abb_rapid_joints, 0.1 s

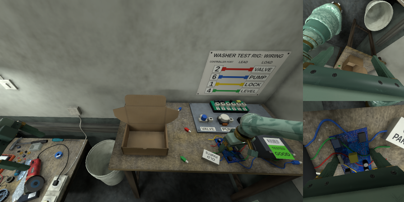R joints 39 80 -73 100 90 -64 46, 329 -477 12, 1 0 -100, 9 100 0, 89. L joints 39 66 -31 105 129 -109 -27, 418 334 206, 0 -42 -91, 100 0 0, 110. Torso joints 391. Base. Head -13 42. Camera 129 -18 614, 72 -17 -67, -23 -97 0
T_ROB_R: MoveAbsJ [39.4,80.4,-72.5,100.0,90.1,-64.0,45.9], vmax, fine, tool0;
T_ROB_R: g_MoveTo 89.4;
T_ROB_L: MoveAbsJ [39.3,65.8,-30.6,104.7,129.2,-108.7,-26.6], vmax, fine, tool0;
T_ROB_L: g_MoveTo 110.0;
Set_torso [391.1];
Set_base [0.0,0.0,0.0];
Set_head [-13.3,42.4];

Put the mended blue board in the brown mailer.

T_ROB_R: MoveAbsJ [40.0,82.2,-71.9,102.0,91.7,-64.9,46.0], vmax, fine, tool0;
T_ROB_R: g_MoveTo 79.4;
T_ROB_L: MoveAbsJ [39.3,66.0,-30.6,104.7,129.3,-108.7,-26.7], vmax, fine, tool0;
Set_base [0.0,0.1,0.0];
Set_head [-13.2,42.4];
